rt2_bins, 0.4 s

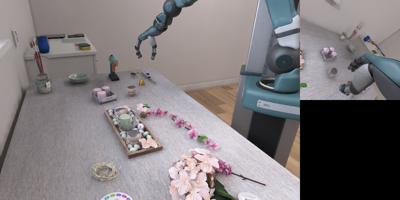R 32 -540 203, 0 1 -100, -8 -100 -1, 53, tips 16 16 125, 21 82 126, 4 86 125. Camera 944 -112 451, -83 -37 -42, -41 91 0

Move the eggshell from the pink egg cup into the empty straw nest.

0 139 79 79 128 130 134 79 128 128 128 128 129 128 128 128 128
